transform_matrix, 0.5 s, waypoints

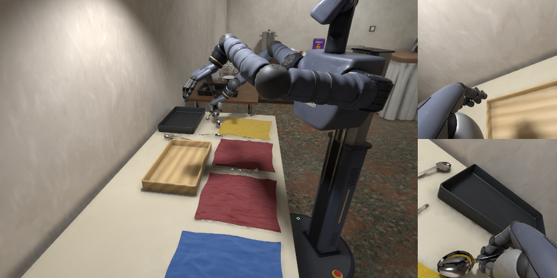R 384 -545 860, 2 6 -100, 93 -35 0, 0, tips 15 44 124, 23 52 125, 6 51 125, -10 42 56, -22 42 51. L 547 -72 1130, 0 0 -100, -100 0 0, 96, tips 15 12 123, 21 -106 124, 4 -106 125, -13 -107 122, -28 -104 102. Base. Camera 685 865 1409, -16 -88 -44, -98 18 -1
right matrix: 0.354 0.935 0.023 0.384 0.933 -0.355 0.064 -0.545 0.068 -0.001 -0.998 0.860; gripper: 0.000; thumb: 0.015 0.044 0.124; index: 0.023 0.052 0.125; middle: 0.006 0.051 0.125; ring: -0.010 0.042 0.056; little: -0.022 0.042 0.051
left matrix: 0.000 -1.000 -0.001 0.547 -1.000 0.000 0.001 -0.072 -0.001 0.001 -1.000 1.130; gripper: 0.096; thumb: 0.015 0.012 0.123; index: 0.021 -0.106 0.124; middle: 0.004 -0.106 0.125; ring: -0.013 -0.107 0.122; little: -0.028 -0.104 0.102
base: 0.000 0.000 0.000

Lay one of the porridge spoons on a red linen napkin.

right matrix: 0.446 0.895 0.018 0.381 0.887 -0.445 0.121 -0.482 0.116 -0.038 -0.992 0.868; gripper: 0.001; thumb: 0.016 0.053 0.121; index: 0.022 0.047 0.123; middle: 0.006 0.047 0.123; little: -0.022 0.041 0.051
left matrix: 0.001 -1.000 0.000 0.547 -1.000 -0.001 0.000 -0.072 0.000 0.000 -1.000 1.130
